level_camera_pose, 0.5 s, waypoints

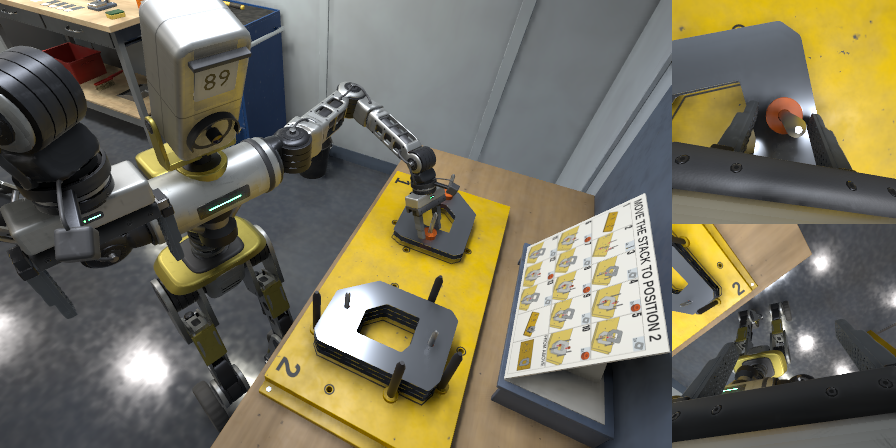R -224 348 260, 0 100 0, -74 0 -68, 110. L 299 757 755, 25 91 -32, -79 0 -62, 57. Base. Camera 814, 3 70 71, 100 -4 0
R444587315500600500426500432110 L575689439525591468421500438057 B500500500

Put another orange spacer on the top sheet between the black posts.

L575691439525591468421500438026
